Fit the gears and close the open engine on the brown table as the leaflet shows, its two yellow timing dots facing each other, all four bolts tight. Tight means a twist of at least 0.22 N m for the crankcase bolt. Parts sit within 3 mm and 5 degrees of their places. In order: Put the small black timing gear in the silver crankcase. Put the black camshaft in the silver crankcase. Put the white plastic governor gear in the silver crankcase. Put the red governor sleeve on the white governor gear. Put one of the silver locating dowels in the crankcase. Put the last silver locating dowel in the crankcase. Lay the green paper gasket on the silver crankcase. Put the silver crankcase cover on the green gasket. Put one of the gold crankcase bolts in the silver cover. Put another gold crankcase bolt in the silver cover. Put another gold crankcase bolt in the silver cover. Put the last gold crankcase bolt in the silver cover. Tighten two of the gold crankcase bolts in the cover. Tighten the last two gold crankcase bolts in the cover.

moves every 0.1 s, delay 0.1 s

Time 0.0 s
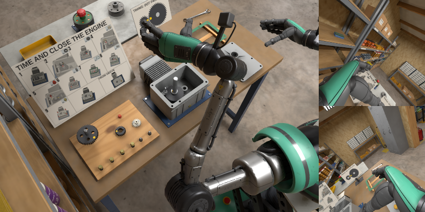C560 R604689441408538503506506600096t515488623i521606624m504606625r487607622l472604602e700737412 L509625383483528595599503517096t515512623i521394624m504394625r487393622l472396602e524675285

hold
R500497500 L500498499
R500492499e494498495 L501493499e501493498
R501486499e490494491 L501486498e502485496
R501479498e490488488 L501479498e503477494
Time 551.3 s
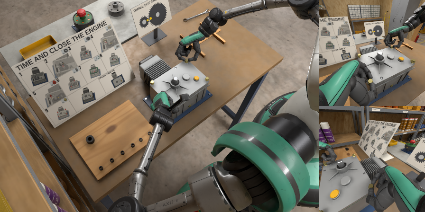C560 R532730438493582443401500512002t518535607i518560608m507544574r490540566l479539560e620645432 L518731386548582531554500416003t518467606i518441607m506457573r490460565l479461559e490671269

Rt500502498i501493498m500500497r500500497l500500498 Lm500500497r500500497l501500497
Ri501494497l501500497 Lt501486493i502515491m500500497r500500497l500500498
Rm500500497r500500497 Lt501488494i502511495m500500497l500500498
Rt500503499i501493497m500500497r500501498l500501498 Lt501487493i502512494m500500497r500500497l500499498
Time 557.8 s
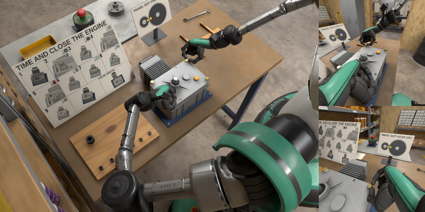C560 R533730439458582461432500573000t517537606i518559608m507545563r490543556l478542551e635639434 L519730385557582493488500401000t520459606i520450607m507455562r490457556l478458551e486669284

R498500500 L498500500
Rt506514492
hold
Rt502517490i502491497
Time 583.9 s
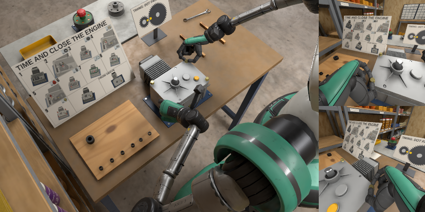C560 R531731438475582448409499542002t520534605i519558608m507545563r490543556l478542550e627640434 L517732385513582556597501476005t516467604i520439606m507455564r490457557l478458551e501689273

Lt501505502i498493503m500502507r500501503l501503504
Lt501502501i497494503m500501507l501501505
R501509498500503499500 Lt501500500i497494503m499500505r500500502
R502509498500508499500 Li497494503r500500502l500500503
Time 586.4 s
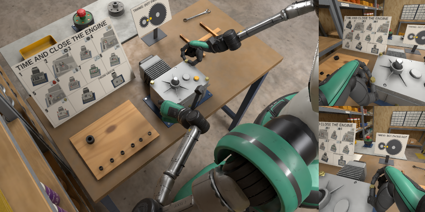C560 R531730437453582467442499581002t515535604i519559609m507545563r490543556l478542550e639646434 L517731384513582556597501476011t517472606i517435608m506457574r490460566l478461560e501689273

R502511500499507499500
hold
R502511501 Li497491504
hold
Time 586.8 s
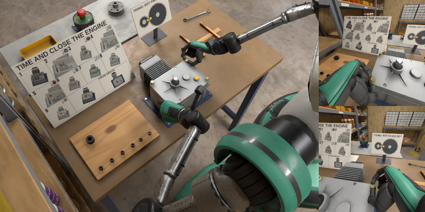C560 R531730437450581470447499585002t514535604i519560609m507545563r490543556l478542550e640648434 L517731384513582556597501476011t517472606i517435608m506457574r490460566l478461560e501689273

hold
R502511501499505498500
R502511501499509498500
R502511500499511499500
R502511501499511499500
R502511501
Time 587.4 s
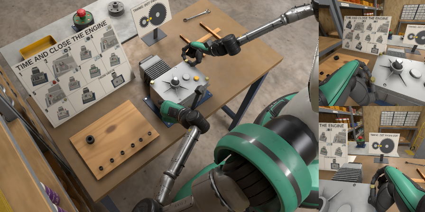C560 R531730437447581476456499590002t513535604i519560609m507545563r490543556l478542550e640651434 L517731384513582556597501476011t517472606i517434608m506457574r490460566l478461560e501689273

hold
R502511501499502499500
hold
hold
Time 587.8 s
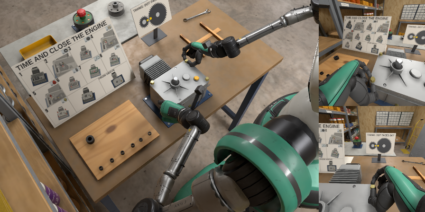C560 R531730437447582478460499592002t513535604i519560609m507545563r490543556l478542550e640651434 L517731384513582556597501476011t517472606i517434608m506457574r490460566l478461560e501689273

hold
R502511501499505499500e496502500
R502511501499509499500e495506499
R502511501499511499500e495508499 Li497491505
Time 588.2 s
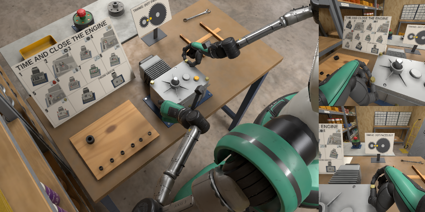C560 R531730437445581481465499594002t513536604i519560609m507545563r490543556l478542550e639651434 L517731384513582556597501476011t517472606i517434608m506457574r490460566l478461560e501689273

R503511501499510499500
R503511501499507499500
hold
R503511502
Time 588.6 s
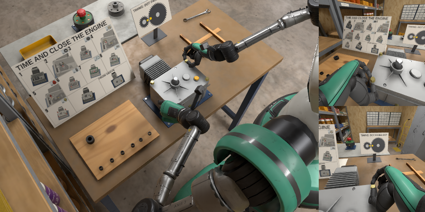C560 R530730437444581485473499596001t512536604i519560609m507545563r490543556l478542550e638652434 L517731384513582556597501476011t518472606i517434608m506457574r490460566l478461559e501689273

hold
hold
L497505502
L497503503
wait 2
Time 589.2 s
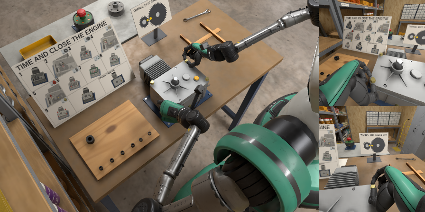C560 R530730437444581485473499596001t512536604i519560609m507545563r490543556l478542550e638652434 L516731384513582556597501476014t518472606i516428611m506457574r490460566l478461560e501689273

Li498498501
Li501505497
Li502508496
Li502509496
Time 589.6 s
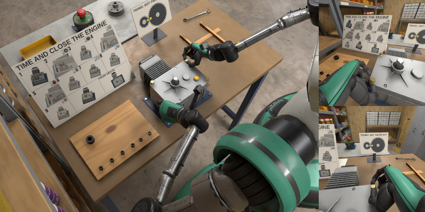C560 R530730437444581485473499596001t512536604i519559609m507545563r490543556l478542550e638652434 L516732384513582555597500476015t518472606i516428610m506457574r490460566l478461560e501689273

R503511502499500499500 Li502508496
R503511502499495499500 Li502507497
R503511502499489499500 Lt500500499i501507497
R503511502499485499500 Lt500499499m500500499
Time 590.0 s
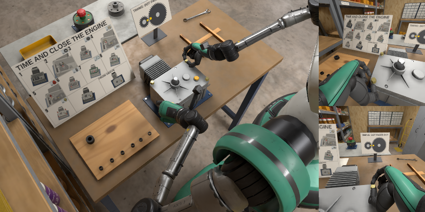C560 R530730437445582483468499595002t513536604i519560609m507545563r490543556l478542550e639652434 L516732384513582555597500476013t518472606i517431608m506457574r490460566l478461559e501689273

R503511502499485499500 Li501505498m500500498r500500498l501500498
R503511502499485499500 Lm500500497
R502511502499484499500 Lr500499498
R502511501499484499500 Lm500500498r500499498l500500499
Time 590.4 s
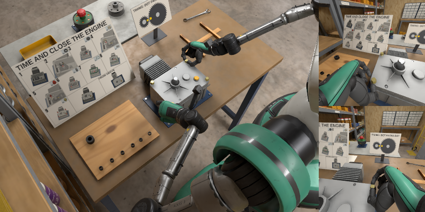C560 R531730437450582471449499586002t515535605i519559609m507545563r490543556l478542550e640649434 L516732384513582555597500476012t518471606i517432608m506457572r490460564l479461558e501689273

R502511501499484499500 Ll500500499
R502510501499484499500
R502510500499485499500 Ll500500499
R502510500500491499500 Lm500500499
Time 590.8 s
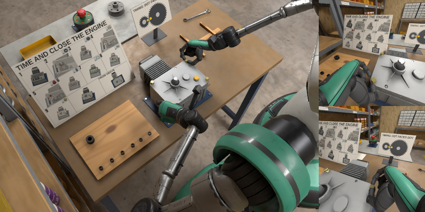C560 R531730438458582460430499572003t518534605i519559608m507545563r490543556l478542550e638644434 L516732384513582555597500477012t518471605i517432608m507457570r490459562l479461557e501689273

hold
Lr500500499
R503510499499500499500
hold
hold
R504510500
R505510500
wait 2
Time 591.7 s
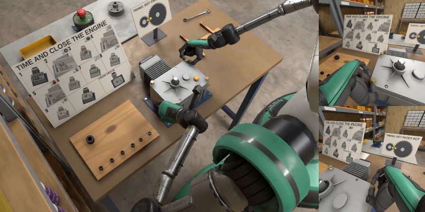C560 R531730438461582458426499568003t518534606i519559608m507545563r490543556l478542550e635642435 L516732384513582555597500476012t518472605i517432608m507457570r490459561l479461556e501689273

R506511501
R507511501
hold
Ll500499499
hold
hold
R508512502
R509512502
hold
hold
R510513503
R511513504 Lm500499499
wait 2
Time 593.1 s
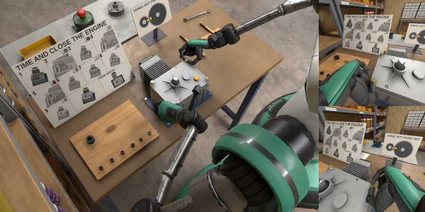C560 R531730438461582458426499567002t519534606i519559608m507545563r490543556l478542550e636642435 L516732384514582556597500476012t518472606i517433608m507456569r490459561l478460555e501689273

L503496503t500497500i501504499
L503494503i500503500r500500499
Lt500501501i500498501m500500505r500501505l501501504
hold
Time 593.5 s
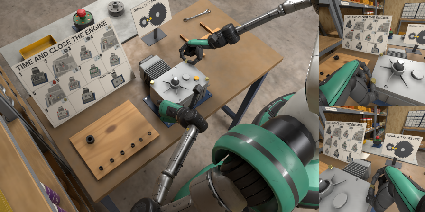C560 R531730438461582458426499567002t519534606i519559608m507545563r490543556l478542550e636642435 L516731384514582556597500476008t518469606i518437607m507456569r490459561l478460555e501689273

R502500502500500500500 Lm500500505l500501503
Ll500500501
R502501502
hold
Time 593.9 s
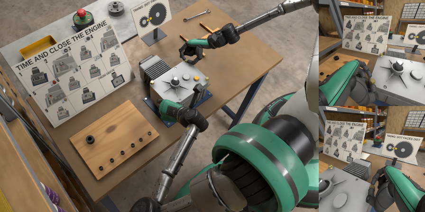C560 R531730438461582458425499567002t518534606i519558608m507545563r490543556l478542550e635641434 L516731385514582555597500476011t518472606i518435607m507456574r490460566l479461559e501689274

hold
R504502502500507500500
R504502502500511500500
R504502502500510500500
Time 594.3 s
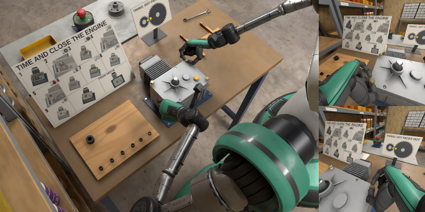C560 R531730438460582459427499569002t518534606i519558609m507545563r490543556l478542550e636642435 L516731385514582555597500476011t518472606i518434607m507456575r490460566l479461559e501689274

hold
hold
hold
R504502502500506500500
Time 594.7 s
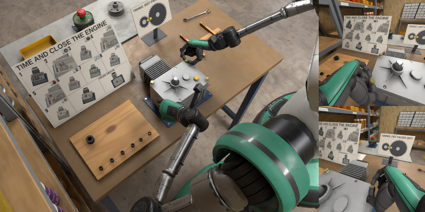C560 R531730438456582462433498574002t517534606i519559609m507545563r490543556l478542550e639645434 L516731385514582555597500476011t518472606i518434607m507456575r490460566l479461559e501689273

R504502502500511500500
R504502503500510500500
hold
hold
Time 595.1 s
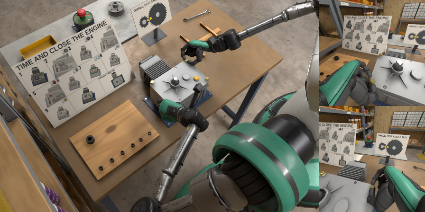C560 R531730438453581466440498580002t516534606i519559609m507545563r490543556l478542550e641648434 L516731385514582555597500476011t518472606i518434607m507456575r490460566l479461559e501689273

hold
R505503503500507499500
R505503503500512499500
R505503503500510500500t505518489i504479485
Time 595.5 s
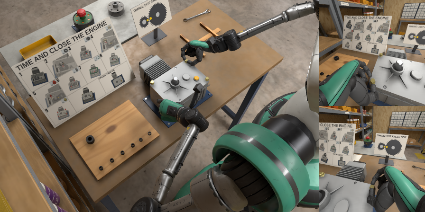C560 R531730438452582468442498582002t516535606i519559609m507545563r490543556l478542550e642649434 L516731385514582555597500476011t518472606i518434607m507456575r490460566l479461559e501689273

R505503504500505500500
R505503504
hold
hold
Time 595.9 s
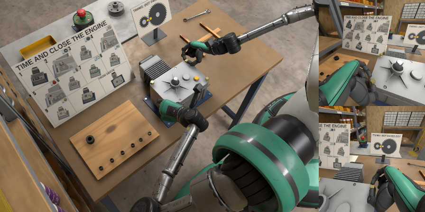C560 R531730438450581471449499586002t515535606i519559610m507545563r490543556l478542550e642651434 L516731385514582555597500476011t518472606i518434607m507456575r490460566l479461559e501689273

R501500501500500500500
hold
hold
hold
R500500500500500500500
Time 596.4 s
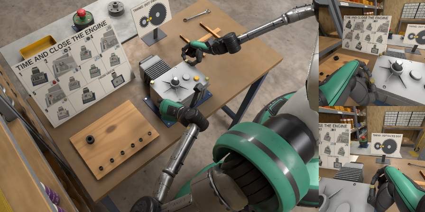C560 R531730438450581471448499586002t515535606i519559610m507545563r490543556l478542550e642651434 L516731385514582555597500476011t518472606i518434607m507456575r490460566l479461559e501689274

Rt506518490
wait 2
Rt505513494i503484490
Rt502504499i501495498
R501500500t500499500i501500500
Rt500498500i500502500
Rt500497501i500502500
Rt500497501i500502500
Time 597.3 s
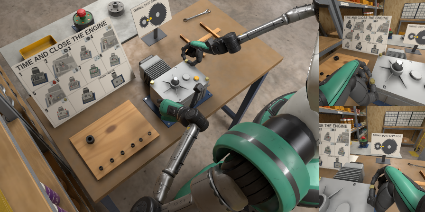C560 R531730438450581471448499586005t515533606i519561610m507545563r490543556l478542550e642651434 L516731385514582555597500476011t518472606i518434607m507456575r490460566l479461559e501689273

Rt500494500i499507499m500499502r500499502l500499501
Rt501494500i499506498m500499506r500498504l500499503
Rt502496500i499503498m500498507r501496505l501498506
Rt502500500m500499507r500499506l501499504
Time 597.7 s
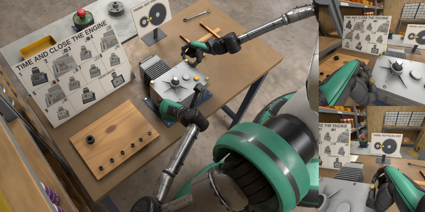C560 R531730438450581471448499586013t515527606i518566609m507544565r490542558l478541552e642651434 L516731385514582555597500476011t518472606i518434607m507456575r490460566l479461559e501689273

Rt501502500i500499500m500500505r500500504
Ri500499500r500501503l500500502
Rm500501502r500500502
Rr500500502l500500502
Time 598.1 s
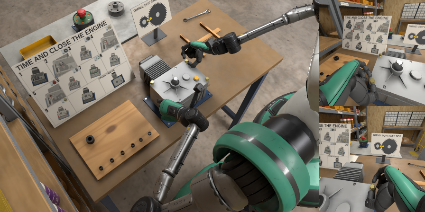C560 R531730438450581471448499586011t517528606i518566608m507543574r490541564l478540557e642651434 L516731385514582555597500476011t518472606i518434607m507456575r490460566l479461559e501689273

hold
Rr500500501l500500501
R502501501500497499500
R504502504499492498500
R504502505499487498500l501500501
R502501504499484499500
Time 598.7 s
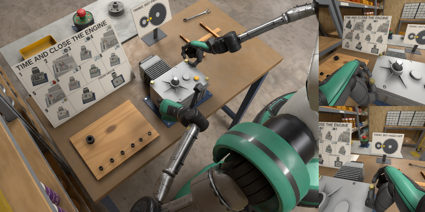C560 R532730438452582468444500583011t517528606i518566608m507544574r490541566l478540559e642649434 L516731385514582555597500476011t518472606i518434607m507456575r490460566l479461559e501689273

R501500502500483500500l501499501
R500500501500483500500
R499500501500483500500
R499500501500483500500
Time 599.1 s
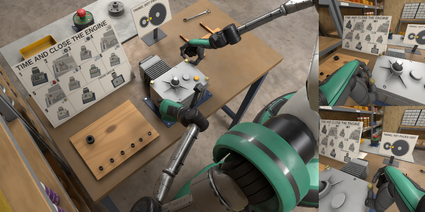C560 R532731438463582457425500566011t518529606i518566608m507544574r490541566l479539560e633639434 L516731385514582555597500476011t518472606i518434607m507456575r490460566l479461559e501689273

R499500501500483500500
R499499501500483500500e480495498
R500499501500487500500
hold
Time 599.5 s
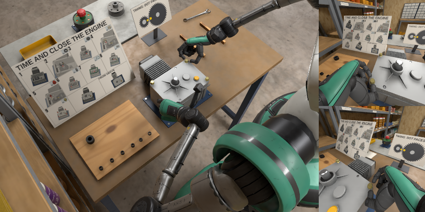C560 R532731439474582449411500546011t517528606i518566608m507544574r490541566l479539560e626636433 L516731385514582555597500476011t518472606i518434607m507456575r490460566l479461559e501689274

R500500499
hold
hold
hold
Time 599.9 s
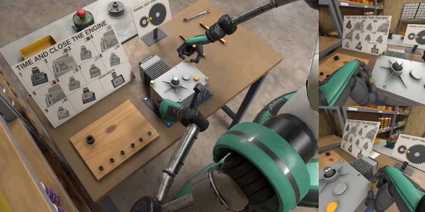C560 R533731439475582449410500544011t517528606i518566608m507544574r490541566l479539560e625636433 L517731385514582555597500476011t518472606i518434607m507456575r490460566l479461559e501689273

R498498498500499500500
R496497497500498500500
R497497497
hold
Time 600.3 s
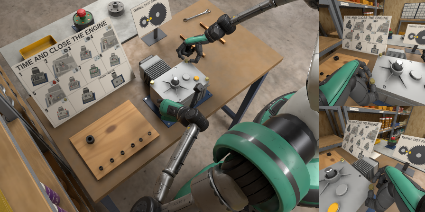C560 R532730438476582448410500543011t517528606i518566608m507544574r490541566l479539560e624636433 L516731385514582555597500476011t518472606i518434607m507456575r490460566l479461559e501689273

hold
R500500500
Rt500505500i500495500
hold
Ri500495500
Ri500495500
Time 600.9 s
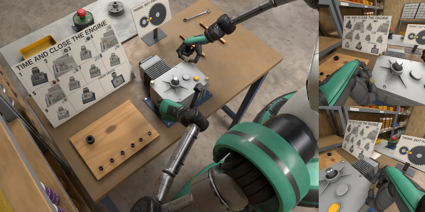C560 R532730438476582448409500542006t517532606i518562608m507544574r490541566l479539560e624636433 L516731385514582555597500476011t518472606i518434607m507456575r490460566l479461559e501689273

Rt500501500i501495500
Rt500502500i500497500
Rt500503500i500500499
Rt501501499i501496498
Rt501508495i502489494m500500498r500500498l500500498
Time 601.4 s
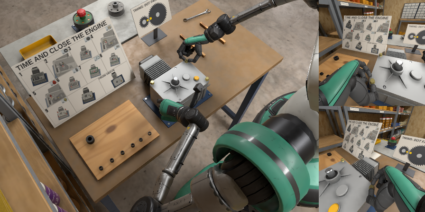C560 R531730438476582448409500542002t517535607i518559608m507544574r490541566l479539560e624635433 L516731385514582555597500476011t518472606i518434607m507456575r490460566l479461559e501689273

Rt502514491i504483489m500500497r500500497
Rt502517489i504481487m500500497r500500497l501500497
Rt502516491i504482489m500500497r500500497
Rt501512494i503486492m500500497r500500497l501501497
Rm500500497r500500497
Rt501513492i503484490m500500497r500500497l500500498
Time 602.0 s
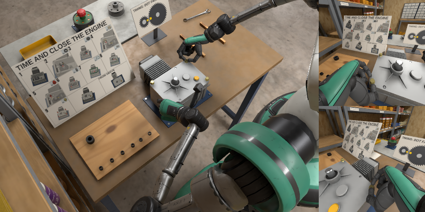C560 R531730438476582448409500542001t518535606i518558609m507544569r490540561l479539556e624635433 L516731385514582555597500476011t518472606i518434607m507456575r490460566l479461559e501689273

Rt502516490i504482488m500500497r500501497l500500498
R501503499t502518489i504481487m500500497l500500498
R501506499m500500497r500501498l500501498
R501508499m500501498
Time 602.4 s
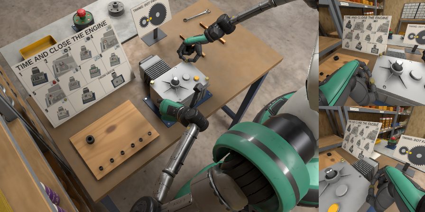C560 R531730438476582448409500543001t518535606i519558609m507544565r490541558l479540553e624636433 L516731385514582555597500476011t518472606i518434607m507456575r490460566l479461559e501689274

R501510499m500501498r499501499l500501499
hold
R501510499
R501510499r500501499l500501499
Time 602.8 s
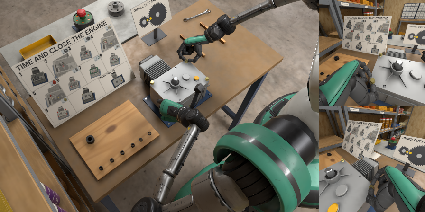C560 R531730438475582448409499542002t519534606i519558608m507545563r490542557l478541552e624637433 L517731385514582556597500476011t518472606i518434607m507456575r490460566l479461559e501689273

R502511499
hold
hold
hold
hold
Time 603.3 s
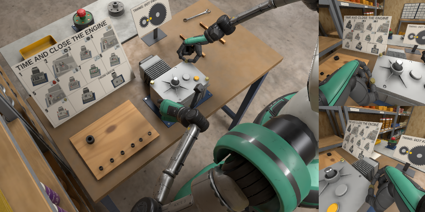C560 R531731438475582448409499542002t519534606i519558608m507545563r490543556l478542551e624637433 L517731385514582556597500476011t518472606i518434607m507456575r490460566l479461559e501689273

R502511499499504500500
R503511500499509500500
R505511500499512499500
R506511501500512498500
R506511501500512499500
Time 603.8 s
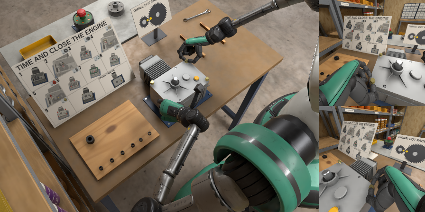C560 R531731438469582451415499552002t518534605i519558608m507545563r490543556l478542551e629638434 L517731384514582556597500476011t518472606i518434607m507456575r490460566l479461559e501689273

R507512501500512499500
R507512502499508499500
hold
hold
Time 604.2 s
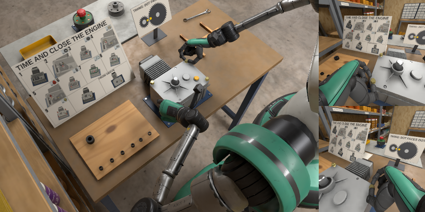C560 R531730438463581455421499562002t517535605i519559608m507545563r490543556l478542551e633640434 L516731384514582556597500476011t518472606i518434607m507456575r490460566l479461559e501689273

R507512502500503498500
R508512503500505498500
R508512503499506499500
R509513503499506499500
